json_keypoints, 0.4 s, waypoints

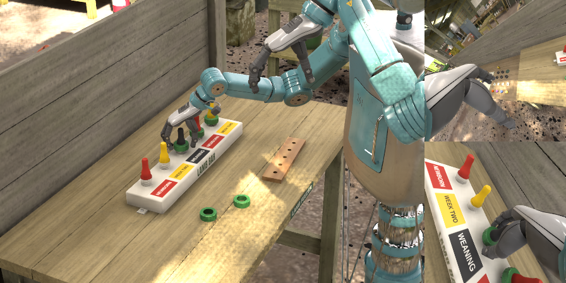R 556 -361 73, -1 -1 -100, 98 -20 -1, 52, tips 15 13 125, 24 80 125, 6 80 125. L 458 250 530, 0 0 -100, -100 0 0, 96, tips 15 12 123, 21 -106 124, 4 -106 125. Base. Camera 885 1430 1087, -20 -85 -48, -97 24 -2
{"right": {"points": [557.4, -359.6, 192.9, 521.1, -353.9, 73.1, 591.7, -368.0, 72.8], "thumb": [14.9, 13.3, 124.6], "index": [24.0, 80.3, 125.4], "middle": [6.0, 80.3, 125.5]}, "left": {"points": [458.1, 250.9, 649.8, 400.2, 250.4, 529.8, 516.2, 250.4, 529.9], "thumb": [15.2, 12.0, 123.1], "index": [21.2, -105.7, 124.2], "middle": [4.1, -106.2, 125.3]}, "base": [0.0, 0.0, 0.000]}

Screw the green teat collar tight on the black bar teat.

{"right": {"points": [558.2, -362.6, 194.1, 529.9, -386.4, 74.3, 585.0, -339.8, 73.8], "thumb": [14.8, 13.6, 124.6], "index": [23.9, 80.5, 125.4], "middle": [5.9, 79.8, 125.4]}, "left": {"points": [458.2, 250.8, 649.8, 400.4, 250.4, 529.7, 516.4, 250.4, 529.9]}}
